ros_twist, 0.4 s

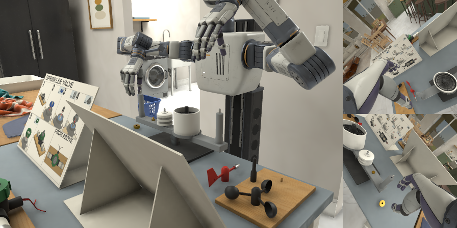R 465 -147 172, 1 -1 -100, 91 42 0, 48, tips 15 16 125, 24 78 125, 6 78 125, -10 40 66, -21 39 59. L 502 291 347, 0 0 -100, -100 0 0, 96, tips 15 12 123, 21 -106 124, 4 -106 125, -13 -107 122, -28 -104 102. Camera 1124 820 417, -63 -72 -29, -74 67 -3

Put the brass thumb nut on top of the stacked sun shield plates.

right_twist: {linear: {x: -0.002, y: -0.016, z: -0.225}, angular: {x: 0.01, y: 0.02, z: -0.13}}
right_gripper: {position: 0.048}
right_thumb: {thumb_x: 0.000, thumb_y: 0.000, thumb_z: 0.000}
right_index: {index_x: 0.000, index_y: 0.000, index_z: 0.000}
right_middle: {middle_x: 0.000, middle_y: 0.000, middle_z: 0.000}
right_ring: {ring_x: 0.000, ring_y: 0.000, ring_z: 0.000}
right_little: {little_x: 0.000, little_y: 0.000, little_z: 0.000}
left_twist: {linear: {x: 0.000, y: 0.000, z: 0.000}, angular: {x: 0.00, y: 0.00, z: 0.00}}
left_gripper: {position: 0.096}
left_thumb: {thumb_x: 0.000, thumb_y: 0.000, thumb_z: 0.000}
left_index: {index_x: 0.000, index_y: 0.000, index_z: 0.000}
left_middle: {middle_x: 0.000, middle_y: 0.000, middle_z: 0.000}
left_ring: {ring_x: 0.000, ring_y: 0.000, ring_z: 0.000}
left_little: {little_x: 0.000, little_y: 0.000, little_z: 0.000}
